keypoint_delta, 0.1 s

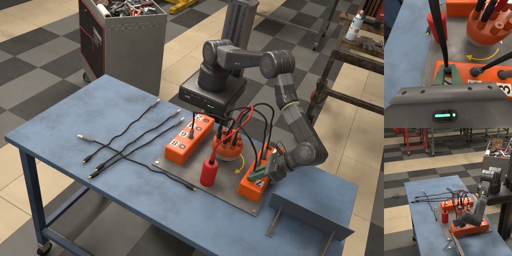R 358 935 942, -62 76 21, 32 -1 95, 15. Base. Camera 1028, 9 62 78, 99 -14 0

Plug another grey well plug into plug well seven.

R499506500507501515497501487 B500500500
